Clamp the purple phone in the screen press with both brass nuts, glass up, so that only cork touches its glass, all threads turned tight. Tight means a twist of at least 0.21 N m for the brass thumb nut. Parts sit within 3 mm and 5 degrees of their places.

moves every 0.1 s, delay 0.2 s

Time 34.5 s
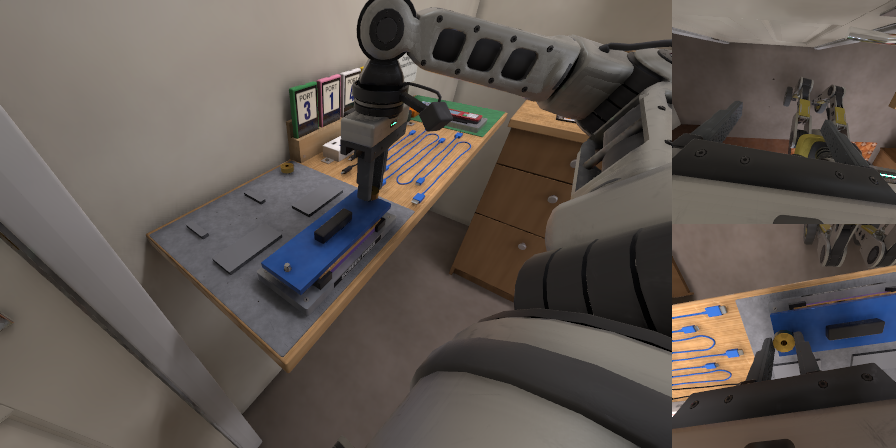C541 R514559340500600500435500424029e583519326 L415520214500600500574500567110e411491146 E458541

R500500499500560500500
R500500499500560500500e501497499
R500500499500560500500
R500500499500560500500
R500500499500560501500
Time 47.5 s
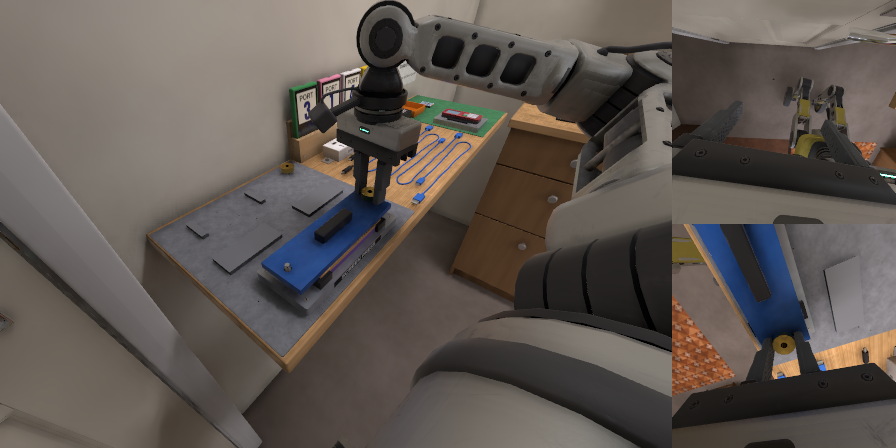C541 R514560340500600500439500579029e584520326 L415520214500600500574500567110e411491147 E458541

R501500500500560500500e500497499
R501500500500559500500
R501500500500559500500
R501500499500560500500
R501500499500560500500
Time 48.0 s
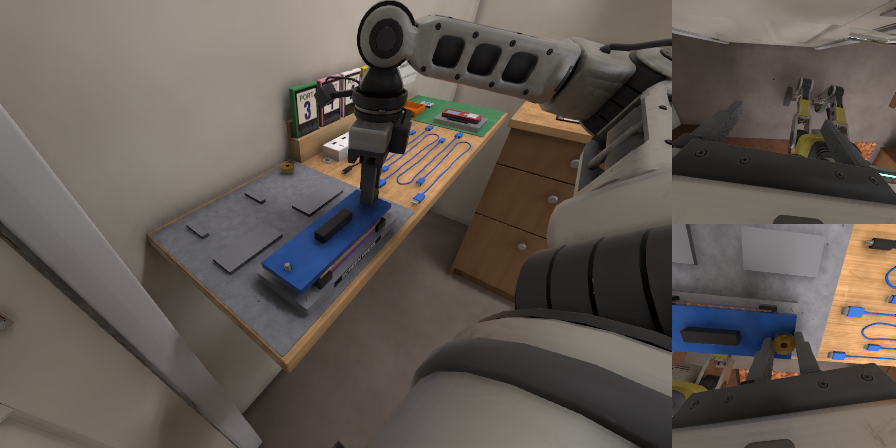C541 R514561340500600500543500590029e584519326 L415520214500600500574500567110e412491147 E458541

R501500499500560500500
R501500499500560500500e500496499
R500500499499560500500
R500500499499559500500
R500500499500559500500
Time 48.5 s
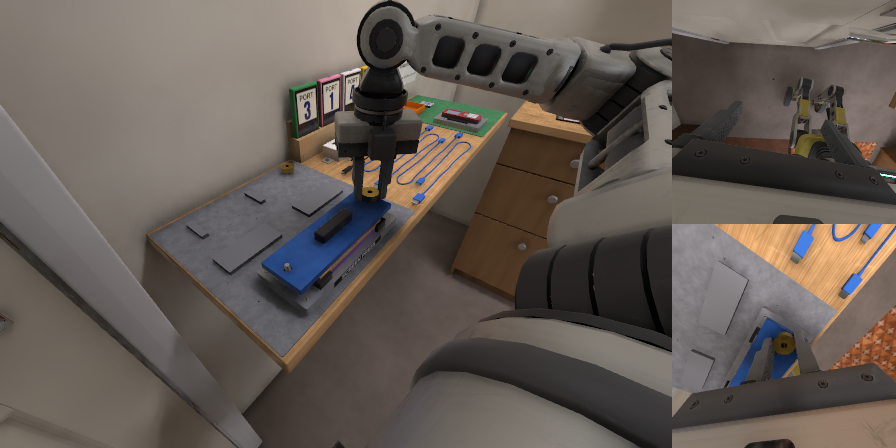C541 R514561340500600501600500501029e584519326 L415520214500600500574500567110e412491147 E458541

R500500499500560500500
R500500499500560500500
R500500499500560500500
R500500499500556500510e501497499
R500500499500535500500
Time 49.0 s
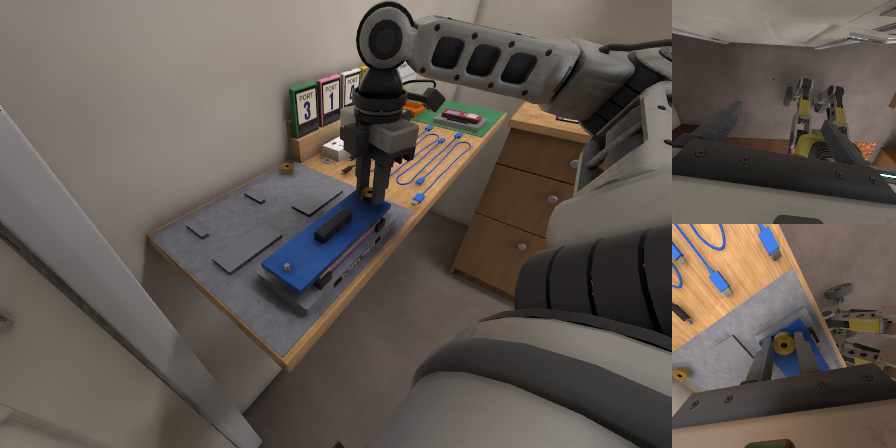C541 R514561340500600500546500411029e584519326 L415520214500600500574500567110e411491146 E458541

hold
R500500500500502500500
hold
hold
R500500501500475500500
R500500501500450500500
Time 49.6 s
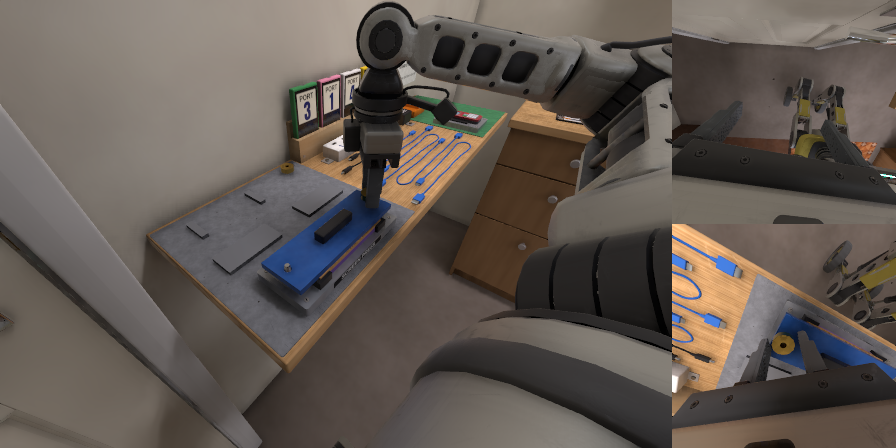C541 R514561340500600500505500400039e584518326 L415520214500600500574500567110e411491147 E458541

R500500500500441500500
R500500500500441500500
R500500500500441500500e500497499
R500500500500440500500
R499499500500440500500
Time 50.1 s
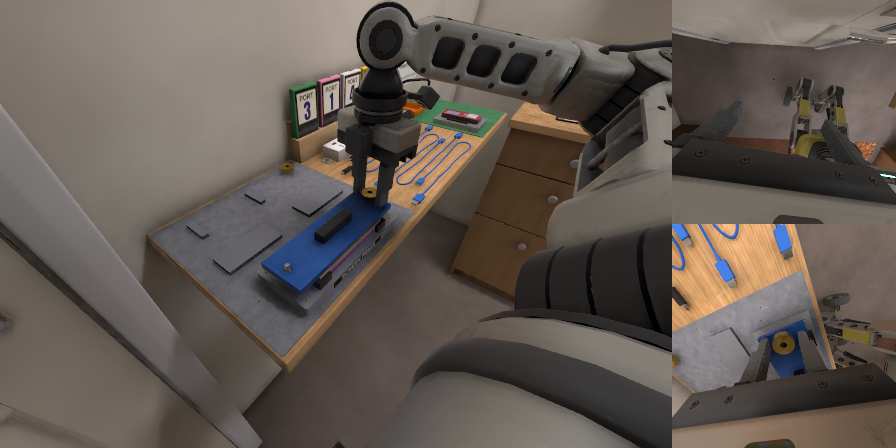C541 R514561340500600500575500433039e584519326 L415520214500600500574500567110e411491147 E458541

R500500500500440500500
R500500500500440500500
R500500500500441500500
R500500500500441499500
R500500500500440499500e500498500
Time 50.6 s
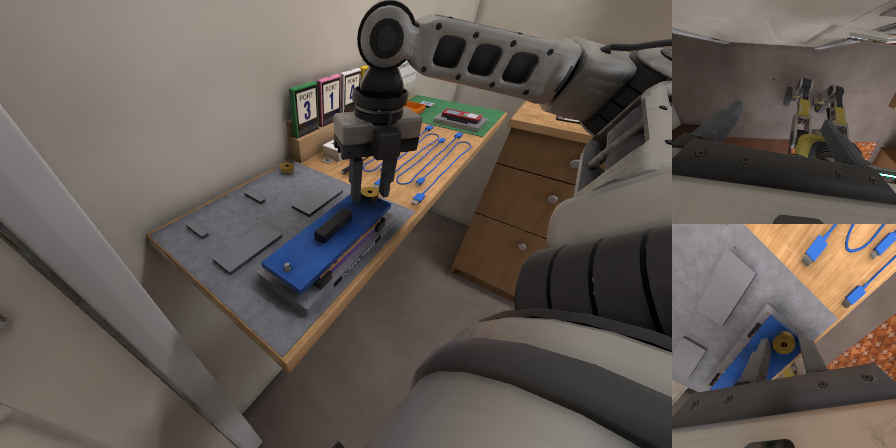C541 R514560340500600500593500537039e584519326 L415520214500600500574500567110e411491147 E458541

R500500500500440500500
R500500500500440500500
R500501500500441500500
R500500500500441500500
R500500500500440500500e499498500
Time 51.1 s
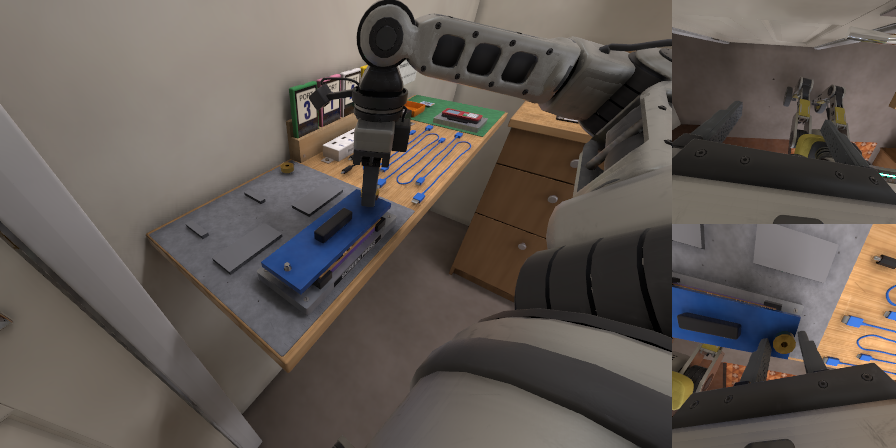C541 R514560340500600500508500600039e584519326 L415520214500600500574500567110e411491147 E458541

R500500500500440500500
R500500500500440500500
R501500500500441500500
R500500500500441500500
R500500500500440500500
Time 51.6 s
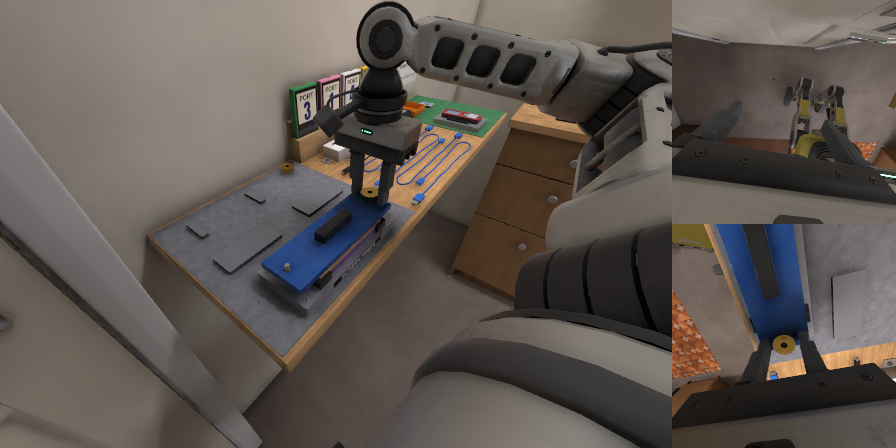C541 R514561340500600500414500552039e584520326 L415520214500600500574500567110e411491147 E458541

R500500500500440500500e501498499
R500500500500440500500
R500499500500440500500
R500500500500445500478
R500500500500465500500
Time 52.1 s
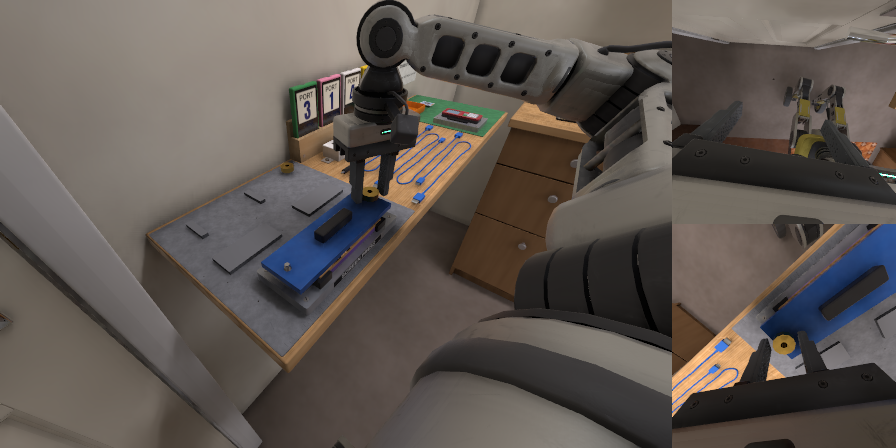C541 R514560340500600500415500447039e583519326 L415520214500600500574500567110e411491147 E458541

R500500500
hold
R500500500500504500500
R500500500500525500500
R500500500500547500500
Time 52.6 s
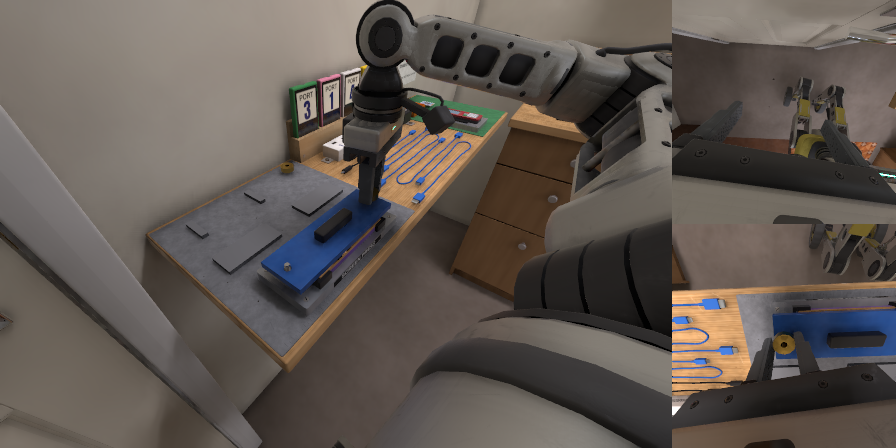C541 R514560340500600500454500411028e583520326 L415520214500600500574500567110e411491147 E458541

R500500500500557500500e501497499
R500500500500559500500
R500500500500560500500
R500500500500560500500
R500500500501560500500
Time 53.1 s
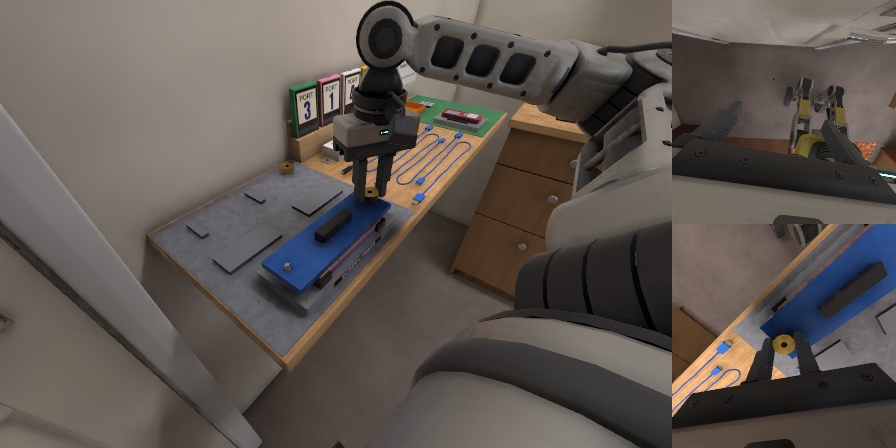C541 R514561340500600500405500470028e583520326 L415520214500600500574500567110e411491147 E458541

R500500500501560500500e501497499
R500500500500560500500
R500500500500559500500
R500500500500559500500
R500500500500560500500
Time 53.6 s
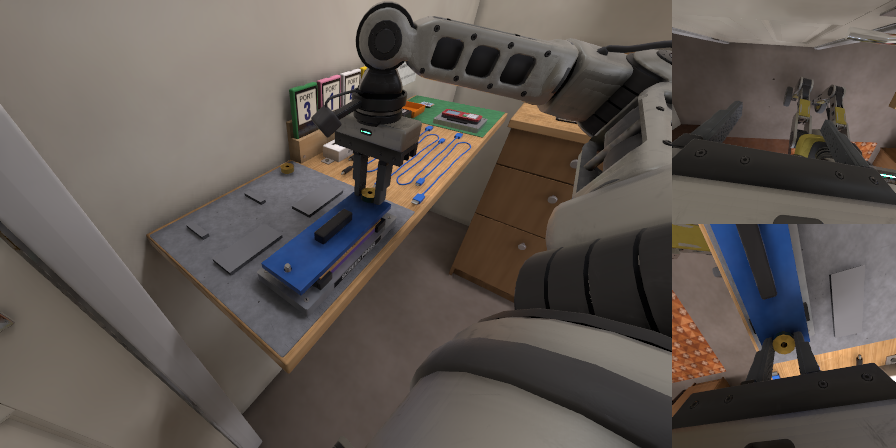C541 R514561340500600500431500572028e583519326 L415520214500600500574500567110e411491147 E458541

R500500500500560500500
R500500500500560500500e501498499
R500500500500560500500
R500500500500560500500
R500500500500560500500
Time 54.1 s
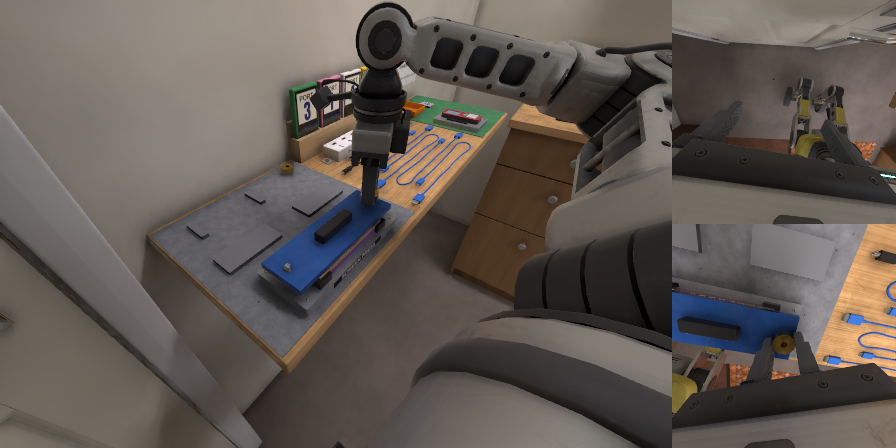C541 R514561340500600500533500594028e583519326 L415520214500600500574500567110e411491147 E458541

R500500500500560500500
R500500499500559500500e501498499
R500500499500559500500
R500500499500560500500
R500500499500560500500
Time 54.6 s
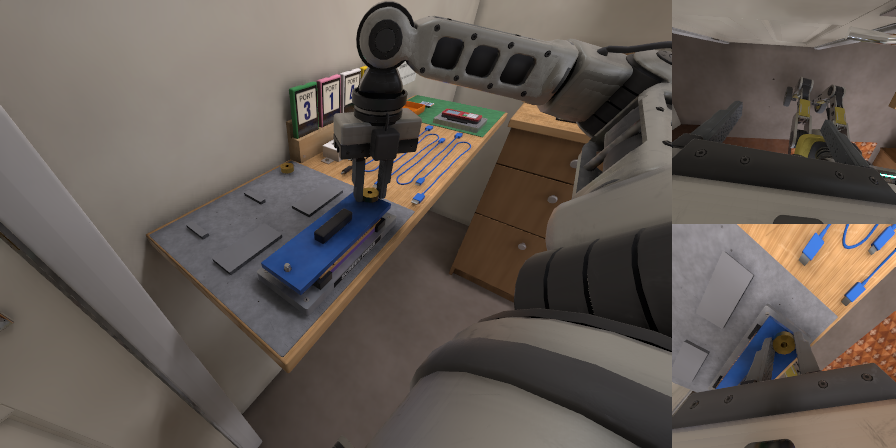C541 R514561340500600500599500512028e584519326 L415520214500600500574500567110e411491147 E458541

R500500499500560500500e500497499
R500500499500560500500
R500500500500559500500
R500500500500555500510
R500500500500535500500
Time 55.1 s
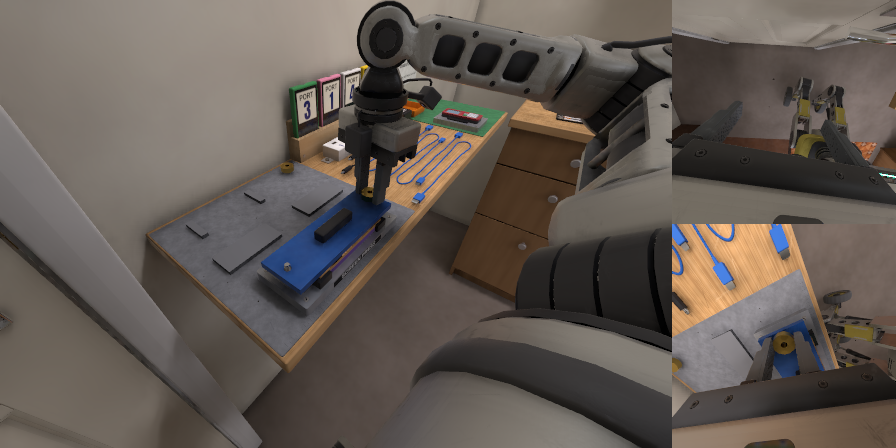C541 R514561340500600500555500416028e584518326 L415520214500600500574500567110e412491147 E458541

R500500500500513500500
hold
R500500500500500500500
hold
hold
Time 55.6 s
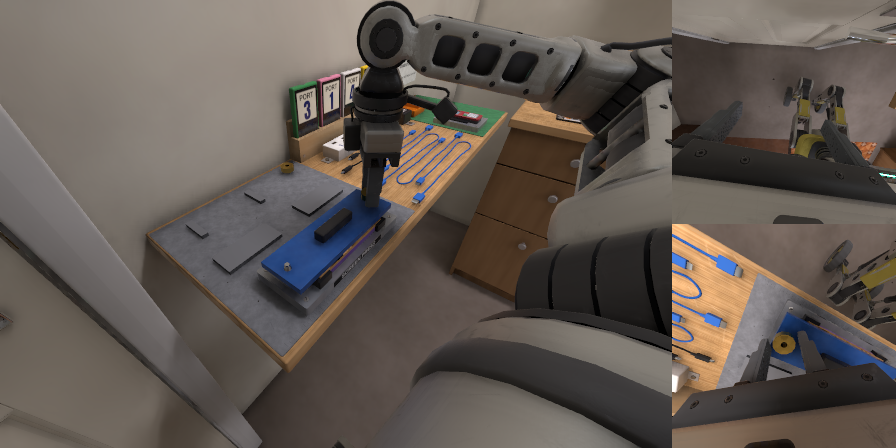C541 R514561340500600500505500400038e584519326 L415520214500600500574500567110e412491147 E458541

R500500500500476500500
R500500500500452500500
R500500500500442500500e499498500
R500500500500441500500
R500500500500441500500
R500501500500441500500
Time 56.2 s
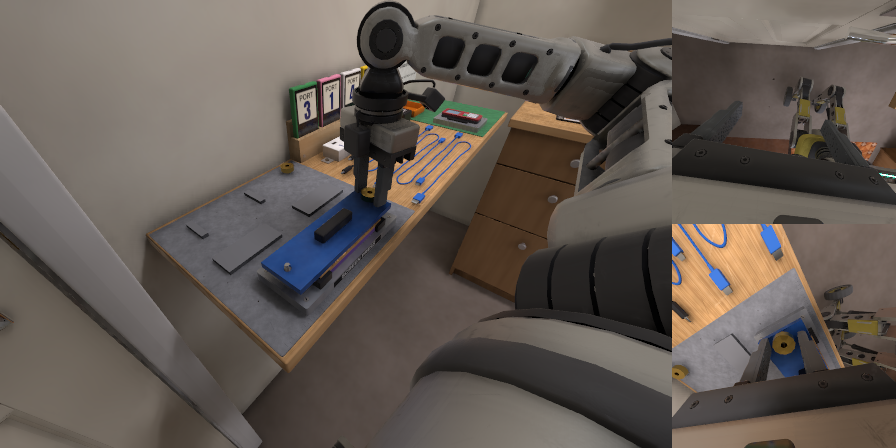C541 R514561340500600500566500425038e584519326 L415520214500600500574500567110e411491147 E458541

R500500500500441500500
R500500500500441500500e499498500
R500500500500442500500
R500500500500442500500
R500500500500441500500
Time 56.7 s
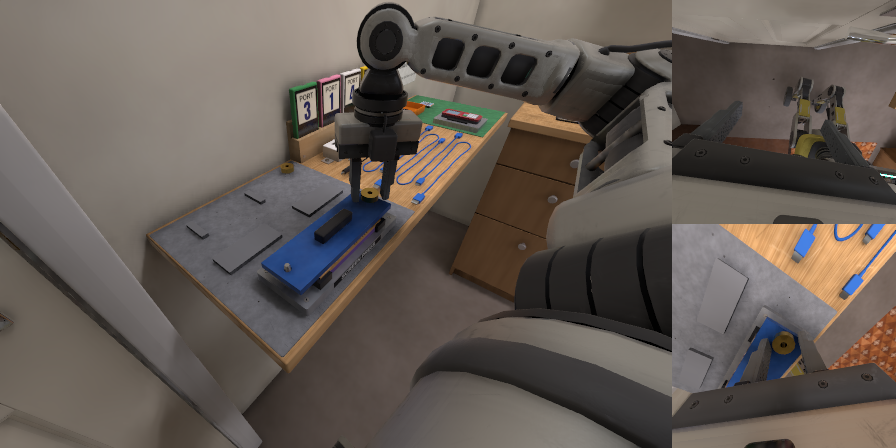C541 R514561340500600500597500524038e584519326 L415520214500600500574500567110e411491147 E458541

R500500500500445500478
R500500500500465500500
hold
hold
R500500500500504500500
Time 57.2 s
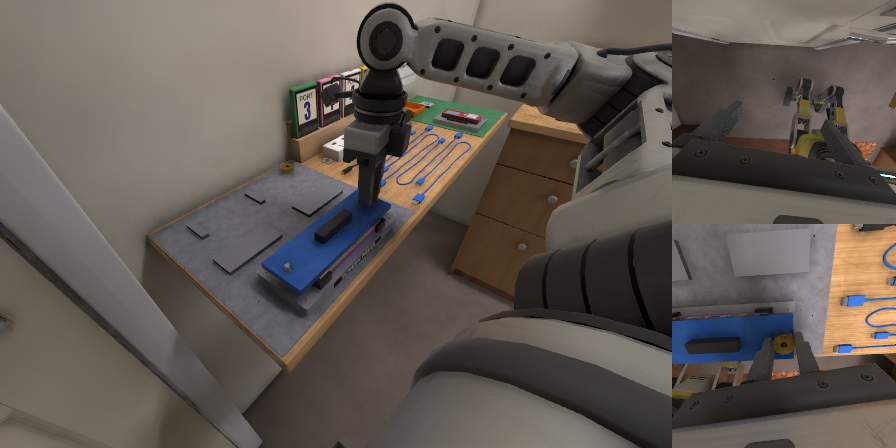C541 R514561340500600500546500589028e584520326 L415520214500600500574500567110e411491147 E458541

R500500500500524500500e500496499
R500500500500546500500
R500500500500557500500
R500500500500559500500
R500500500500559500500
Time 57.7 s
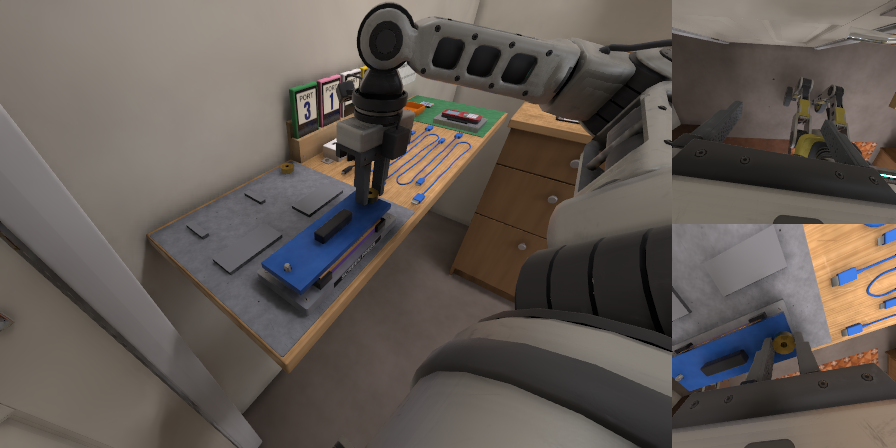C541 R514561340500600500580500560028e584519326 L415520214500600500574500567110e411491147 E458541

R500500500500559500500
R500500500500559500500e500496499
R500500500500558500500
R500500500500558500500
R500500500500559500500
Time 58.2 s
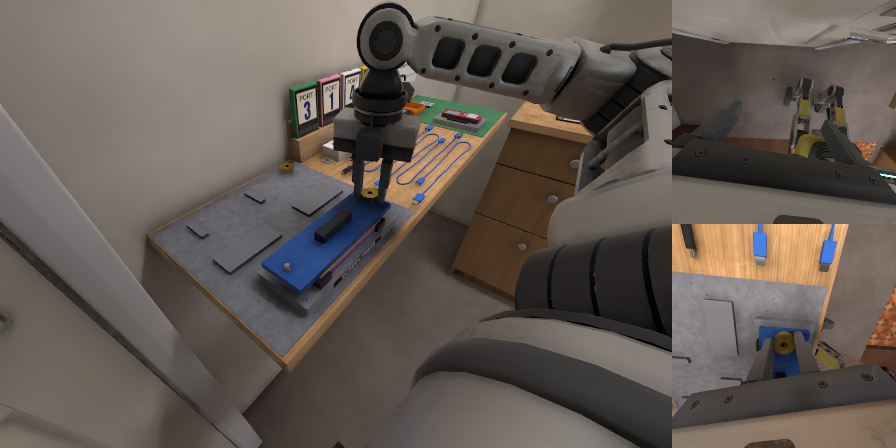C541 R514561340500600500590500456028e584519326 L415520214500600500574500567110e411491147 E458541

R500500500500559500500
R500500500500555500510
R500500500500535500500
R500500500500513500500
hold
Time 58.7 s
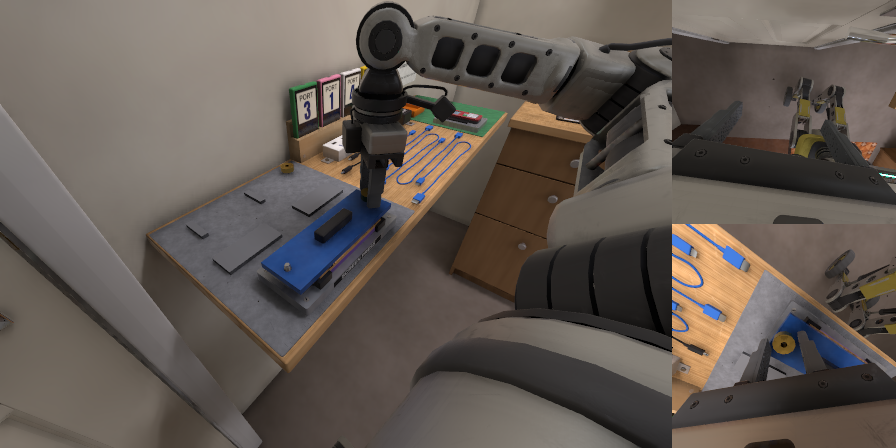C541 R514561340500600500510500400038e584519326 L415520214500600500574500567110e411491147 E458541

hold
hold
R495489505501491501500
R489480511502480501503e490484504
R478483522502466501500
R468492532503454500500
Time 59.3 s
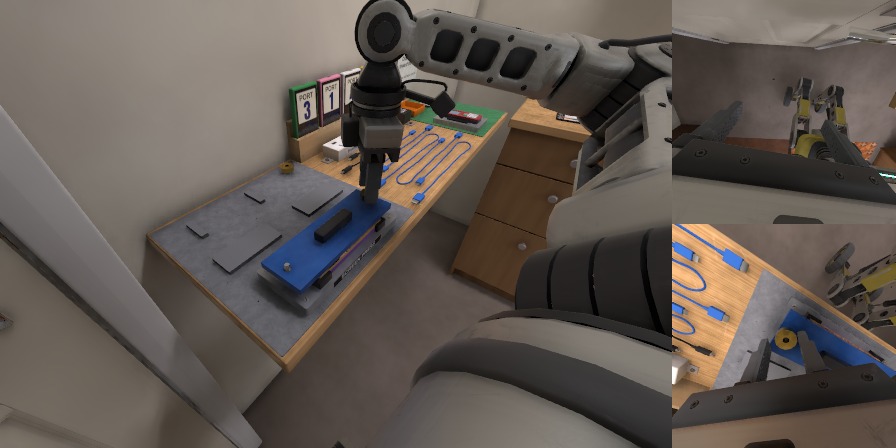C541 R513558341499600501514501401039e583518326 L415520214500600500574500567110e411491147 E458541

R466499534503448500500
R467500533504446500500
R469500531505446500500e469490510
R469500531505446499500
R468500532505446498500
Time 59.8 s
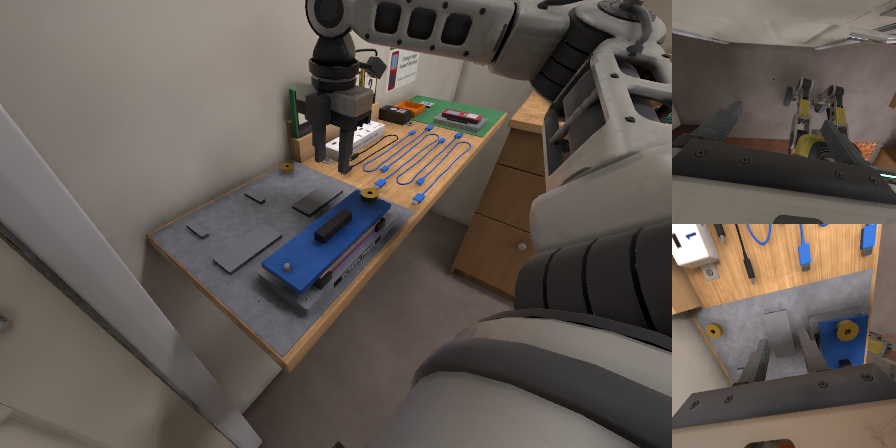C541 R496555357496600505585506448041e568510332 L415520214500600500574500567110e411491147 E458541

R467501533505447498500
R466504535505449497500
R466509534504454497500e455502505
R476518523503468498500
R489525512502484499500
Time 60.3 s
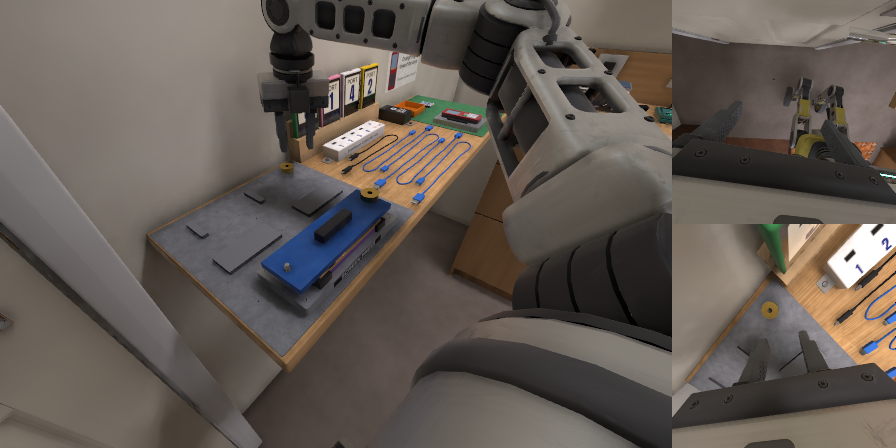C541 R479556375494600508591502541041e548508337 L415520214500600500574500567110e411491147 E458541

R497520505501494500500
R498510502
hold
hold
hold
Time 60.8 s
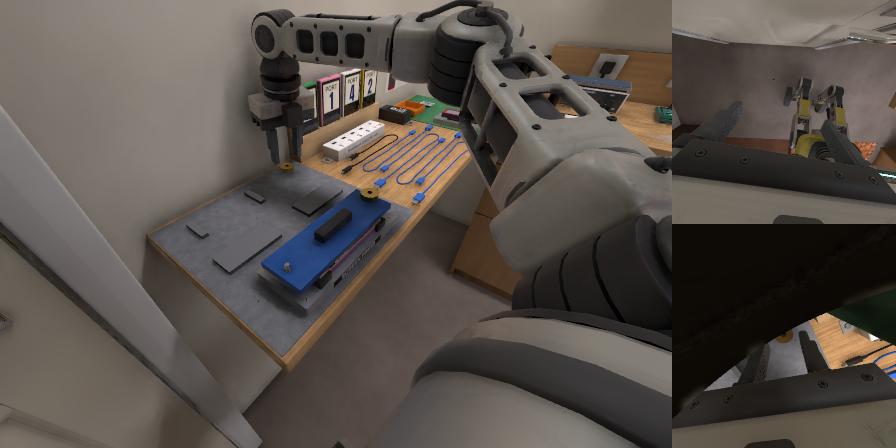C541 R474564380494599508580500560041e539511339 L415520214500600500574500567110e412491147 E458541

R500502500
R499505500
R499511501
R499515501
R500512501
R500506501
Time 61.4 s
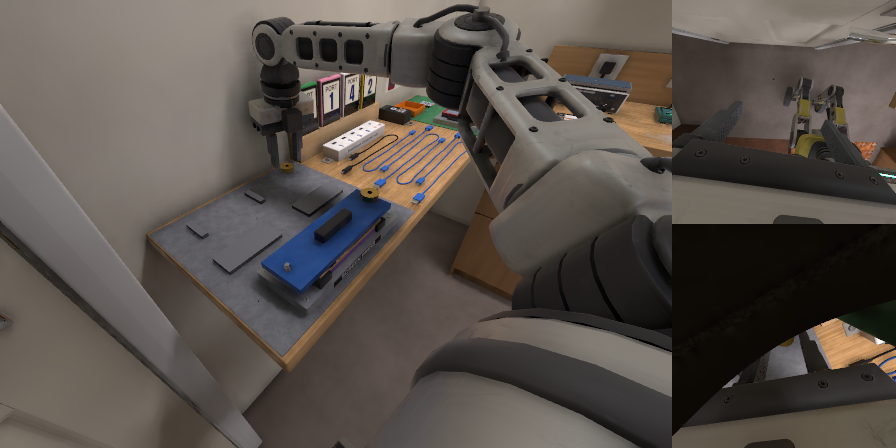C541 R473567380493599509580500560041e539512339 L415520214500600500574500567110e411491147 E458541

R500502500
hold
R500501500500500500475
hold
R500500500
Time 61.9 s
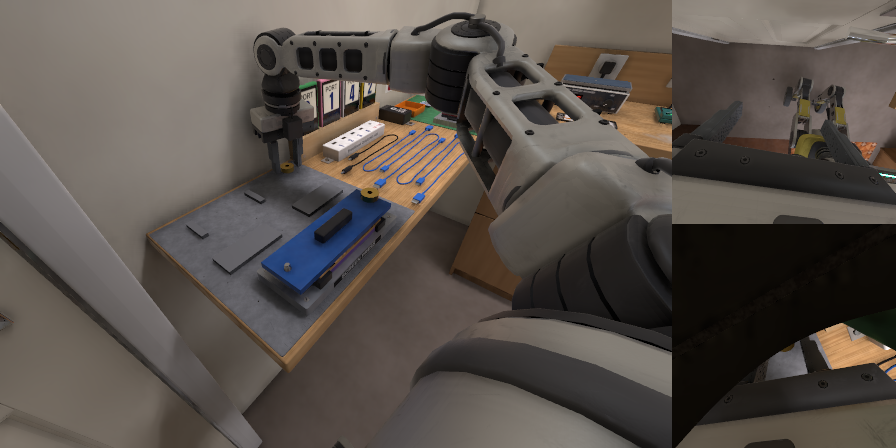C541 R473570380493599509580500560041e539514339 L415520214500600500574500567110e411491147 E458541

hold
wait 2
R500485500
R500470498500498500500
R501461489500488500500e504482496
R502462478500474500500e510482496
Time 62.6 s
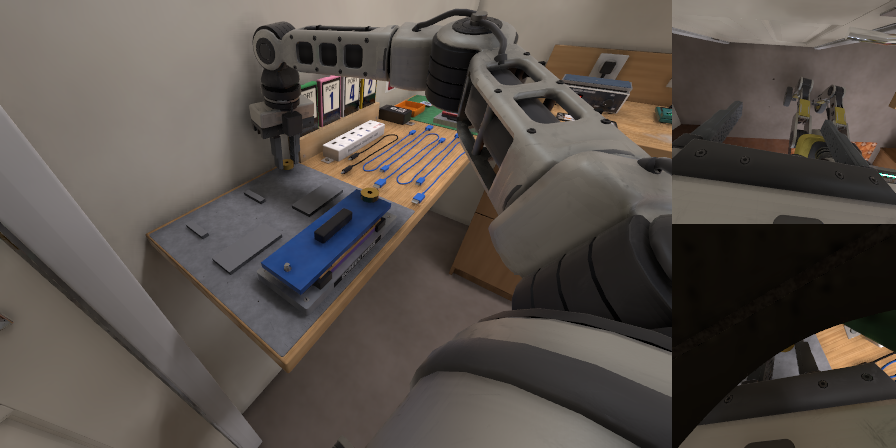C541 R473566380493599509580500560027e539513339 L415520214500600500574500567110e411491146 E458541

R503475468500460500500e518491497
R505491462500450500500e521500499
R505499461499446499500e520504499
R505499463499445499500e513504500
R504500465500444500500e510504500
